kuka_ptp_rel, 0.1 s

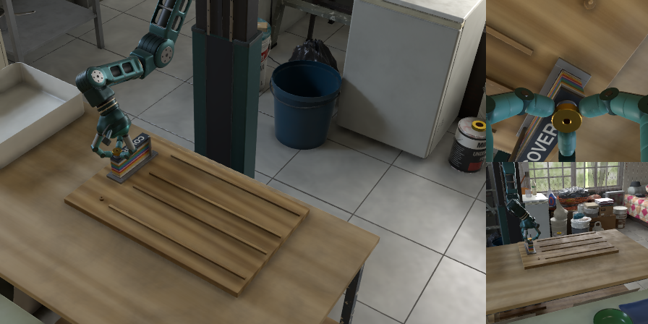R joints 8 29 73 41 -101 96, 541 4 103, 0 0 -100, -9 -100 0, 29, tips 0 -23 136, 19 11 136, -20 11 136. Torso joints 800. Base. Camera 1698 1014 1326, -69 -35 -64, -48 88 3

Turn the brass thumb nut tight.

PTP_REL {A1 -0.33, A2 1.57, A3 -2.84, A4 -1.19, A5 -2.84, A6 -5.88}
GRIP(24.6)
SET_thumb({thumb_x 0.0, thumb_y 1.4, thumb_z 0.0})
SET_index({index_x -1.5, index_y -0.9, index_z 0.1})
